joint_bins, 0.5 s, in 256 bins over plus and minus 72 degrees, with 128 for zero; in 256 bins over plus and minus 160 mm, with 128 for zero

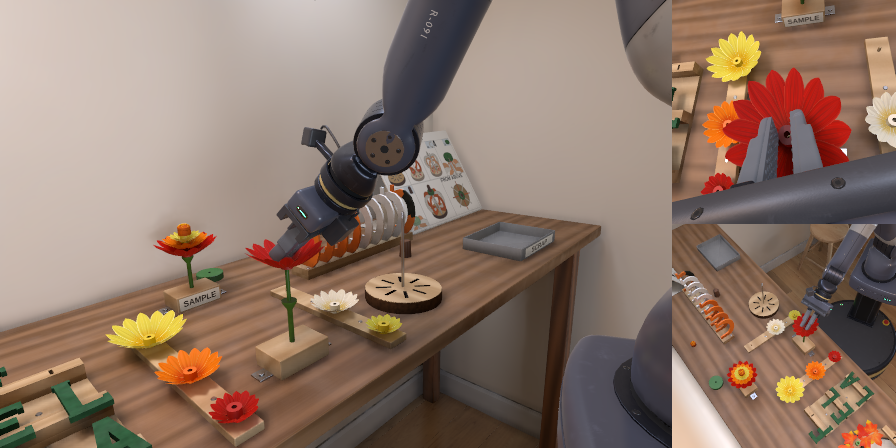R joints 25 34 116 145 18 23, 509 -164 968, 71 -13 -69, -18 -98 0, 14. Torso joints 553. Base. Camera 225 345 1154, 36 -90 -25, -93 -36 -4

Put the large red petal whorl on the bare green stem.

127 141 128 150 139 108 31 128 128 128 128
